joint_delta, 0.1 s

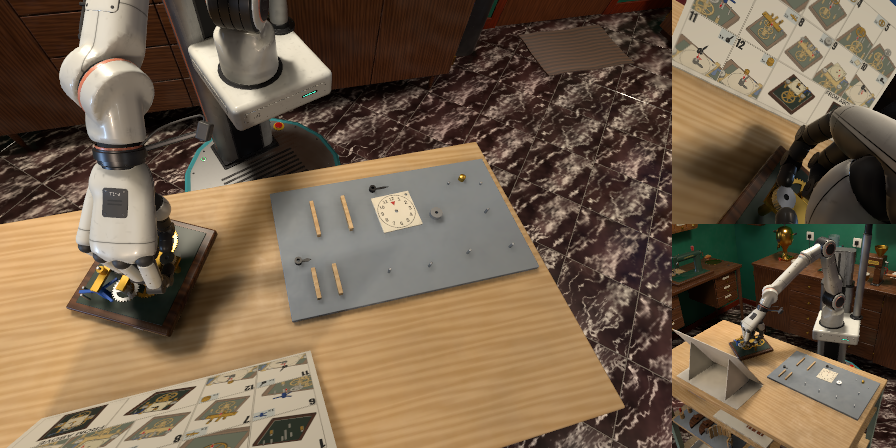R joints 44 10 114 8 22 -25, 515 -380 63, 0 0 -100, 81 -59 0, 6, tips 17 46 155, 31 84 156, 9 63 101, -14 59 90, -30 58 81. Torso joints 391. Base. Camera 870 -300 661, -38 30 -87, 55 83 5

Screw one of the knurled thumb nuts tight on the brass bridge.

R500500500499500501494t508503498i496497498m500500500r500500500l500500500
